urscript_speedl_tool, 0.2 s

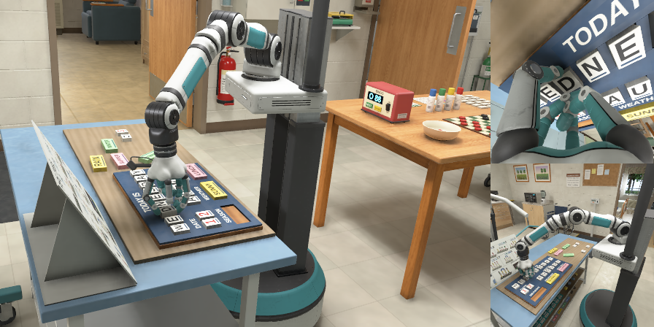R -155 634 1238, 11 99 -6, 89 -8 46, 35, tips 0 -36 147, -20 7 93, 11 17 148, -11 17 148, 13 4 122. Base. Camera 684, 3 37 93, 100 -7 0

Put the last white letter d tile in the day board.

speedl(in_tool([0.001, -0.005, 0.007, 0.12, 0.13, -0.01]), a=5)
rq_move(222)
set_thumb([0.000, 0.000, 0.000])
set_index([0.000, 0.000, 0.000])
set_middle([0.000, 0.000, 0.000])
set_ring([0.000, 0.000, 0.000])
set_little([0.000, 0.000, 0.000])
set_base([0.000, 0.000, 0.00])
